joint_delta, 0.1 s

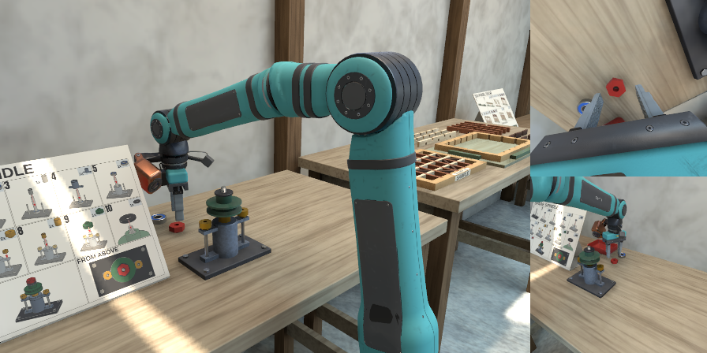R joints -14 5 103 0 72 -61, 671 158 60, 0 0 -100, -97 25 0, 58. Base. Camera -325 541 489, 80 -52 -31, -55 -84 0

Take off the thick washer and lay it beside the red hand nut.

R497442486499572728501 B500500500
